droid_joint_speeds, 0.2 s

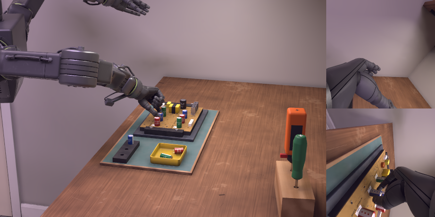R joints 98 39 -114 116 29 -47 28, 556 -77 874, 60 -26 -76, 40 92 0, 4, tips 12 27 104, 13 50 105, 5 37 61, -8 34 54, -18 33 49. L joints 155 54 -134 130 -124 76 -9, 528 240 1156, 83 -33 -45, -34 -94 7, 81, tips 13 10 103, 18 -89 104, 3 -89 105, -11 -90 102, -24 -88 86. Torso joints 635. Camera 402 -1691 1480, 10 94 -34, 99 -10 0

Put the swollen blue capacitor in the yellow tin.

[0.11, 0.01, 0.02, 0.05, 0.14, -0.02, -0.06, 1.00, 0.000, 0.011, -0.006, 0.001, -0.012, -0.008, 0.000, 0.000, 0.000, 0.000, 0.000, 0.000, -0.002, 0.000, -0.006, 0.01, 0.00, 0.00, 0.01, 0.00, 0.01, 0.00, 0.00, 0.000, 0.000, 0.000, 0.000, 0.000, 0.000, 0.000, 0.000, 0.000, 0.000, 0.000, 0.000, 0.000, 0.000, 0.000, 0.000]
